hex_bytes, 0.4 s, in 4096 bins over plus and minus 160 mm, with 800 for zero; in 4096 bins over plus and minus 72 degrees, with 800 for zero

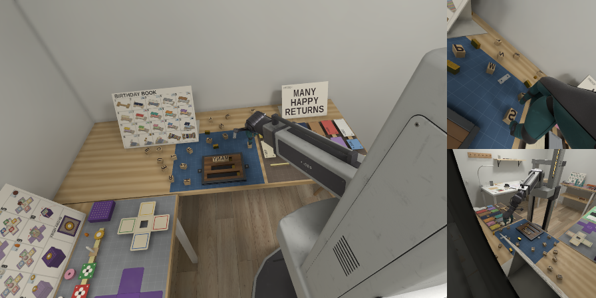R 68 790 816, 0 100 -1, -4 1 100, 21, tips 15 20 121, 15 75 123, 7 37 87, -8 31 78, -18 32 70. Base. Camera 848, -6 72 69, 100 8 0

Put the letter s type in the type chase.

7E9818825800800800C7E800800800800800800800800800800800800800800800800800800
